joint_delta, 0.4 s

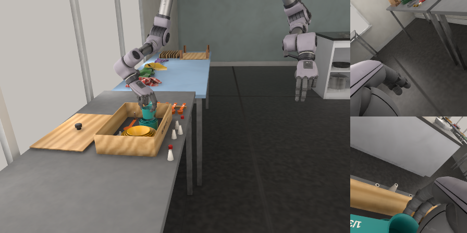R joints 6 12 77 49 -79 -84, 405 -257 121, -3 1 -100, 24 97 0, 48, tips 15 14 124, 23 77 125, 5 76 125, -12 42 57, -28 39 52. L joints -30 31 112 17 -43 16, 331 400 211, 0 0 -100, -100 0 0, 96, tips 15 10 123, 26 -104 125, 5 -104 125, -11 -40 66, -27 -38 59. Torso joints 789. Base. Camera 1503 261 573, -87 -30 -38, -31 95 -4

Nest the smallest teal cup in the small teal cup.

R530495418508519461485t500509500i500496500m500496499r500499501l500499501 Lt500500500i500500500m500501500r500500500l500500500 B500500500
